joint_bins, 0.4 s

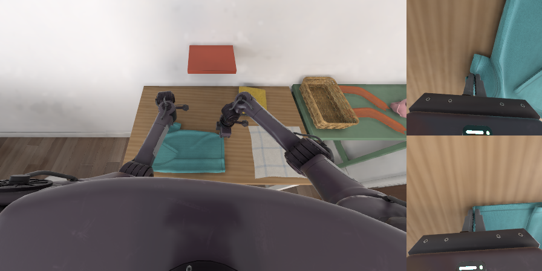R joints 44 14 -56 60 -74 -43 19, 507 -56 19, 2 8 -100, -100 -9 -3, 4. L joints 19 2 -9 71 27 -89 77, 548 236 28, 1 9 -100, -100 -10 -2, 3. Torso joints 816. Base. Camera 122 7 727, 46 5 -89, 10 -99 0

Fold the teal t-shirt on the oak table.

120 141 128 160 132 120 137 0 109 138 118 172 138 117 129 14 128 128 128 128
